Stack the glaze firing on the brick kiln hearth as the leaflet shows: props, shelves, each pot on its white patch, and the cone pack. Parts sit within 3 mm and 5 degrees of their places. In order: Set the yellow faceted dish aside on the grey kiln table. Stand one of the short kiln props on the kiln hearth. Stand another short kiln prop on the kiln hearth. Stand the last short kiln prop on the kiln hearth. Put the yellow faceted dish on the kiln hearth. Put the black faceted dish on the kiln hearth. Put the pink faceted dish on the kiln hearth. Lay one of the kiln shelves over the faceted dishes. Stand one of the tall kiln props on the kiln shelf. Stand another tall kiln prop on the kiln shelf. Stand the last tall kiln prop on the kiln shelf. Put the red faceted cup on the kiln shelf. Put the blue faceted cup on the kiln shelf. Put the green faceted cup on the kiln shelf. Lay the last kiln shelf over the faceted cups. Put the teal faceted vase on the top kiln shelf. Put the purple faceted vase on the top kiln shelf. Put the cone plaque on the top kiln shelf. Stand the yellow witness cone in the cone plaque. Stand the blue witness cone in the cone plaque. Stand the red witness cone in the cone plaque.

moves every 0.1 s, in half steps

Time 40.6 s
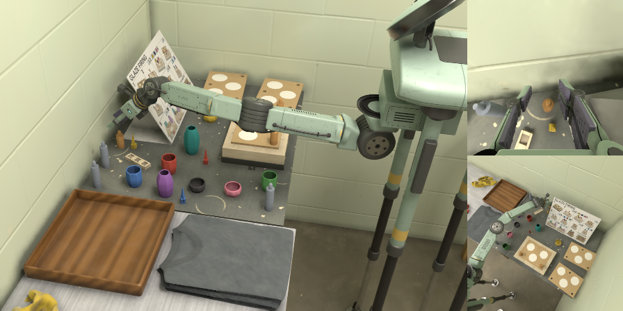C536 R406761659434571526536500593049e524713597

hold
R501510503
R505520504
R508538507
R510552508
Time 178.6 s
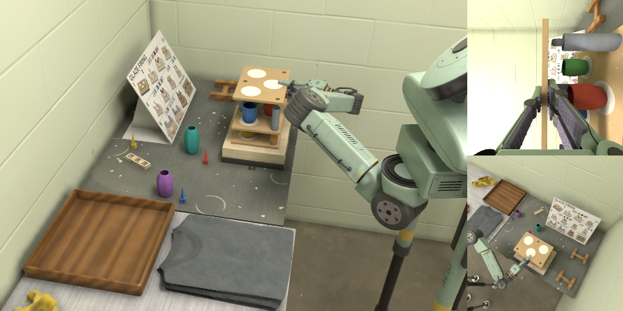C536 R552729671409498542498600501009e557696578

R499528497e509504510
R500518500e511496506
R500508500e509492503
Re506494502
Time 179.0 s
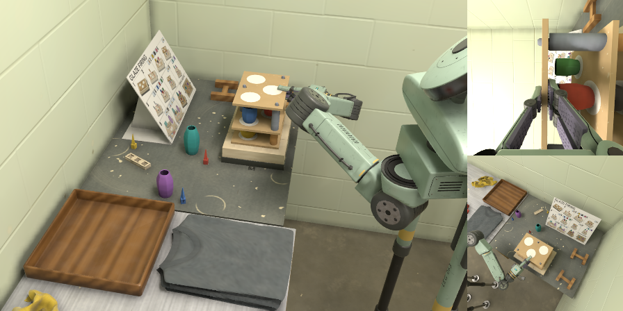C536 R552734670409498541498600501009e559696580

hold
hold
hold
R501498498500500500512
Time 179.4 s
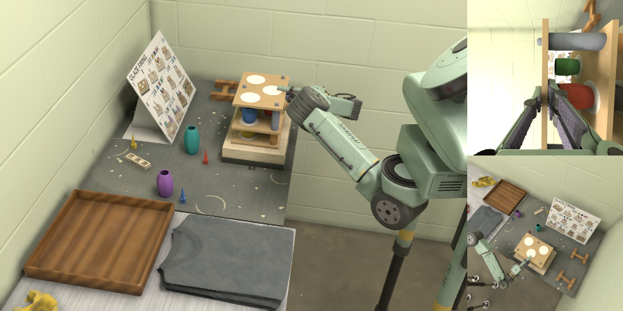C536 R552734670409498541498600501009e559696580

hold
hold
hold
hold
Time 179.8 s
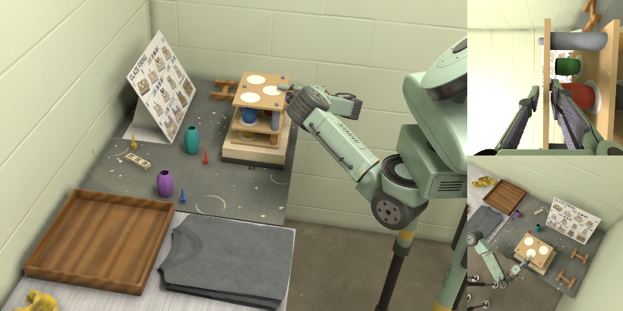C536 R552733670409498541498600501021e559696579

hold
R507502498
R520502492
R538498484
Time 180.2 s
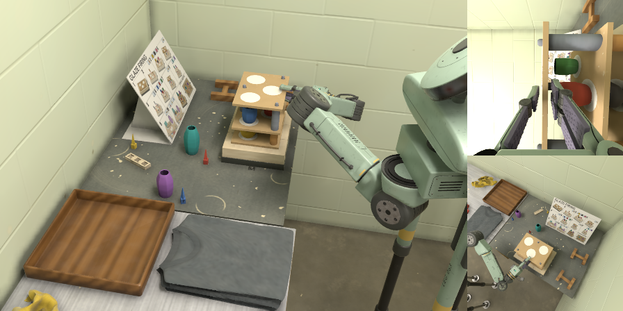C536 R555734669409498542498600501021e559696580

R554492475
R556490474
R539490480
R523492489
